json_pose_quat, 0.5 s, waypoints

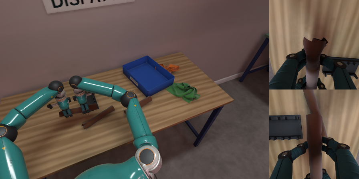R 573 -51 126, 0 0 -100, -100 0 0, 24, tips 0 -20 145, 12 22 147, -12 20 146. L 574 52 127, -1 0 -100, 100 0 -1, 0, tips 0 8 141, 12 -4 144, -12 -7 145. Base. Camera -139 -59 977, 62 -30 -72, -42 -91 1
{"right": {"position": [0.573, -0.051, 0.126], "rotation": [0.001, 0.707, -0.707, 0.002], "gripper": 0.024, "thumb": [0.000, -0.020, 0.145], "index": [0.012, 0.022, 0.147], "middle": [-0.012, 0.020, 0.146]}, "left": {"position": [0.574, 0.052, 0.127], "rotation": [0.003, -0.706, -0.708, 0.004], "gripper": 0.000, "thumb": [0.000, 0.008, 0.141], "index": [0.012, -0.004, 0.144], "middle": [-0.012, -0.007, 0.145]}, "base": [0.000, 0.000, 0.000]}

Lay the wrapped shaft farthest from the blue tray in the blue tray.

{"right": {"position": [0.573, -0.050, 0.128], "rotation": [0.001, 0.706, -0.709, 0.002], "gripper": 0.009, "thumb": [0.000, 0.011, 0.128], "index": [0.012, -0.005, 0.136], "middle": [-0.012, -0.005, 0.136]}, "left": {"position": [0.573, 0.052, 0.128], "rotation": [0.001, -0.705, -0.709, 0.004], "thumb": [0.000, -0.013, 0.129], "index": [0.012, 0.015, 0.134], "middle": [-0.012, 0.013, 0.134]}, "base": [0.000, -0.006, 0.002]}
